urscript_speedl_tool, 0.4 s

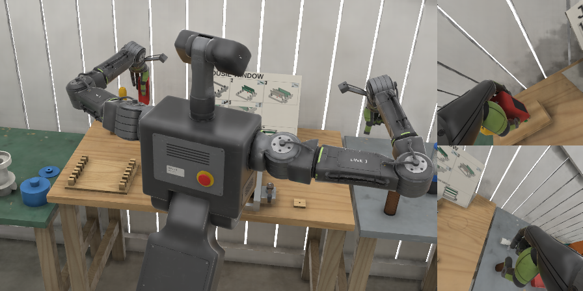R 491 833 1471, 0 100 1, 38 0 93, 10, tips 18 29 106, 18 65 108, 6 43 74, -10 40 66, -21 39 60. L -264 946 1951, 0 100 -2, 0 -2 -100, 36, tips 16 -22 124, 21 -73 125, 5 -73 125, -13 -67 121, -27 -69 109. Base. Camera 1134, 2 52 85, 100 -3 0

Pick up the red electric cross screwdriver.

speedl(in_tool([0.000, 0.000, 0.000, 0.00, 0.00, 0.00]), a=5) # right
rq_move(231) # right
set_thumb([0.000, 0.000, 0.000]) # right
set_index([0.000, 0.000, 0.000]) # right
set_middle([0.000, 0.000, 0.000]) # right
set_ring([0.000, 0.000, 0.000]) # right
set_little([0.000, 0.000, 0.000]) # right
speedl(in_tool([0.018, 0.019, -0.174, -0.01, 0.00, 0.03]), a=5) # left
rq_move(199) # left
set_thumb([-0.002, -0.001, 0.001]) # left
set_index([0.000, 0.000, 0.000]) # left
set_middle([0.000, 0.000, 0.000]) # left
set_ring([0.000, 0.000, 0.000]) # left
set_little([0.000, 0.000, 0.000]) # left
set_base([0.000, 0.000, 0.000])
